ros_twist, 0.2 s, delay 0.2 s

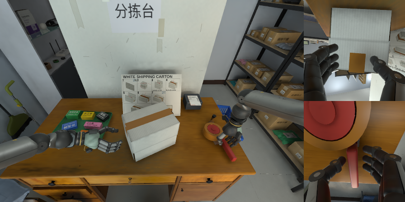R 477 -516 41, -10 3 -99, -4 -100 -2, 36, tips 0 -28 145, 23 26 147, 0 26 146, -23 26 147. L 554 83 146, 13 -91 -40, 99 14 0, 69, tips 0 44 145, 23 -43 146, 0 -42 146, -23 -43 146. Base. Head -11 40. Camera 139 -17 719, 75 -15 -65, -19 -98 0

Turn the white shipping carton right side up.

right_twist: {linear: {x: 0.001, y: 0.004, z: 0.119}, angular: {x: 0.00, y: 0.00, z: 0.00}}
right_gripper: {position: 0.036}
right_thumb: {thumb_x: 0.000, thumb_y: 0.000, thumb_z: 0.000}
right_index: {index_x: 0.000, index_y: -0.005, index_z: 0.000}
right_middle: {middle_x: 0.000, middle_y: 0.000, middle_z: 0.000}
right_ring: {ring_x: 0.000, ring_y: -0.006, ring_z: 0.000}
left_twist: {linear: {x: 0.000, y: 0.000, z: 0.000}, angular: {x: 0.00, y: 0.00, z: 0.00}}
left_gripper: {position: 0.070}
left_thumb: {thumb_x: 0.000, thumb_y: 0.000, thumb_z: 0.000}
left_index: {index_x: 0.000, index_y: 0.000, index_z: 0.000}
left_middle: {middle_x: 0.000, middle_y: 0.000, middle_z: 0.000}
left_ring: {ring_x: 0.000, ring_y: 0.000, ring_z: 0.000}
cmd_vel: {linear: {x: 0.000, y: 0.000}, angular: {z: 0.00}}
head: {pan: 0.00, tilt: 0.00}
